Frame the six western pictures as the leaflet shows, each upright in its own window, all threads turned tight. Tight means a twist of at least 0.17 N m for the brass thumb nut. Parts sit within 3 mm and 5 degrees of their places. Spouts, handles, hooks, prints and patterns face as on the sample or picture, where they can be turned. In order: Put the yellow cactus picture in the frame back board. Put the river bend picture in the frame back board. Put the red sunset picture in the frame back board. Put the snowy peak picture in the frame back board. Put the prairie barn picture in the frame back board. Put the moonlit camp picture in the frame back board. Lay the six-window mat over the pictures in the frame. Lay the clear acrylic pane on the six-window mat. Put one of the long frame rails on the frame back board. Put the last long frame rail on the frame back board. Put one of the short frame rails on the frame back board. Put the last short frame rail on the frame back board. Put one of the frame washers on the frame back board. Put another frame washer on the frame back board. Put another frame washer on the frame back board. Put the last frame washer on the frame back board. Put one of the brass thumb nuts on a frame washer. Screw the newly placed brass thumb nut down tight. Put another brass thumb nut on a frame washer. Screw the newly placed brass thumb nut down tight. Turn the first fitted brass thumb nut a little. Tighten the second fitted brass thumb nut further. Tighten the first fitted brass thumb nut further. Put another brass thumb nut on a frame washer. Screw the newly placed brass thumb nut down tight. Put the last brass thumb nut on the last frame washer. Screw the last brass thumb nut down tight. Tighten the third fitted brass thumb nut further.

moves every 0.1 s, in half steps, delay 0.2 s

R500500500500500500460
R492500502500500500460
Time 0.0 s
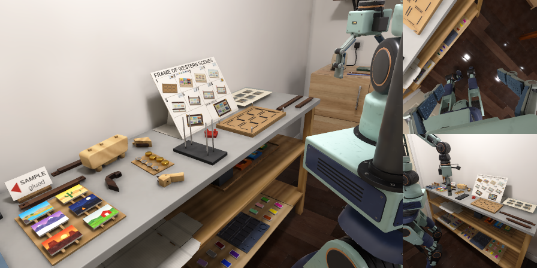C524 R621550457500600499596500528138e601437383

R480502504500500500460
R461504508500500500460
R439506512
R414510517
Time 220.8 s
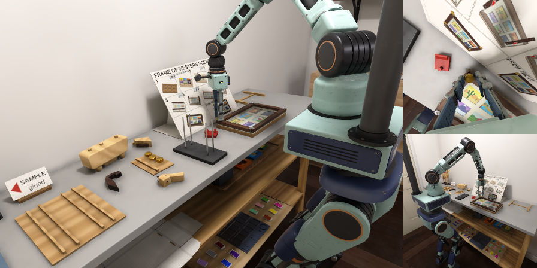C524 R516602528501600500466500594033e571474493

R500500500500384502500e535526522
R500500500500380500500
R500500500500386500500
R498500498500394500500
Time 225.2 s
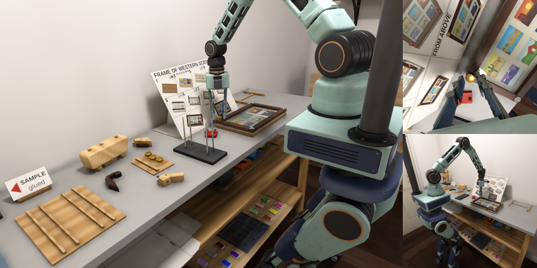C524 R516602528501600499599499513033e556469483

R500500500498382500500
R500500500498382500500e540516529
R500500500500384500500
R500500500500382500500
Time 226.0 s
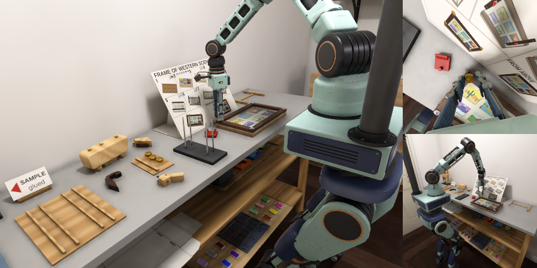C524 R516602528501600500466500594033e571474493

R500500500500382500500
R500500498500382502500
R500502498500384500500e533528522
R500502502500394500500
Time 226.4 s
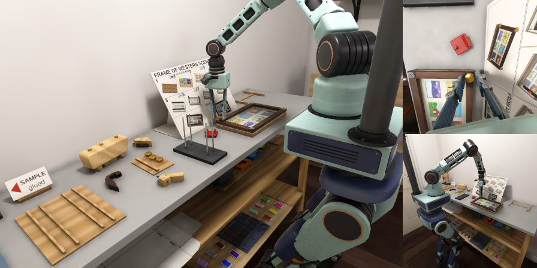C524 R515602528500600500405501532033e578479498

R500500502500412500500
R500500500500446500500
hold
hold
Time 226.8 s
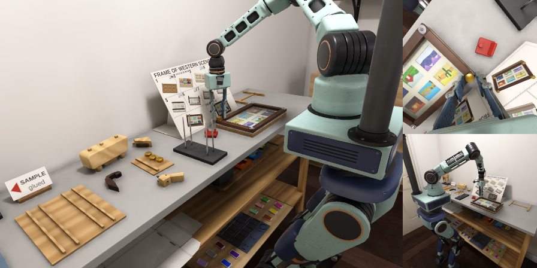C524 R516602528500600500408500461033e584484502

hold
R500500500500538500467
R500500500500578500500
R500500498500600500500
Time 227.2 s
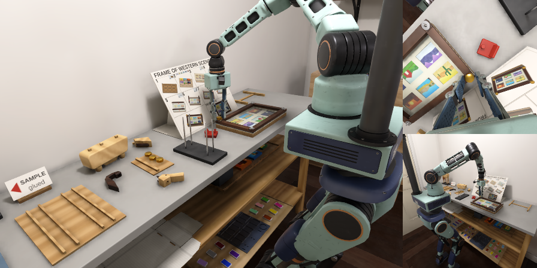C524 R515602528500600500408500462033e585485502

R500498498500612500500e476478482
R498498498500618500500
R498498498500620500500
R498498498500616500500
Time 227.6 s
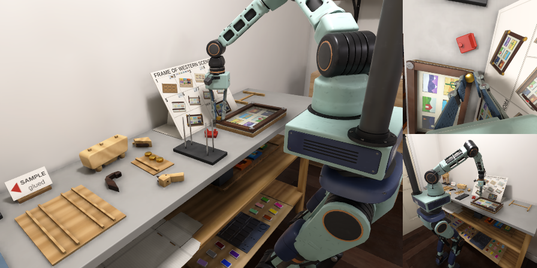C524 R516602528500600499408501538024e580480499

R498498498500616500500
R496498499500620500500
R496498499500620500500e468482480
R496498501500618500500
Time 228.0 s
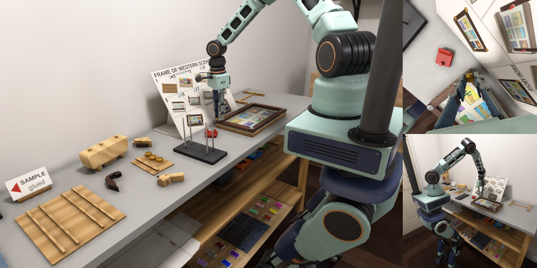C524 R516602528500600499483501599024e571474493

R496498501500618500500
R496498501500616500500
R496498501500616500500
R496498501500618500500
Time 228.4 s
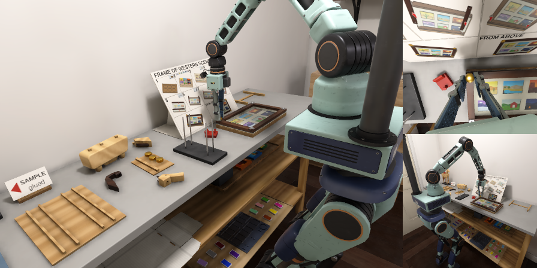C524 R516602528500600499557501582024e566471489

R496498503502618500500e467494478
R496498503502616500500
R498498502500618500500
R498498502500618500500
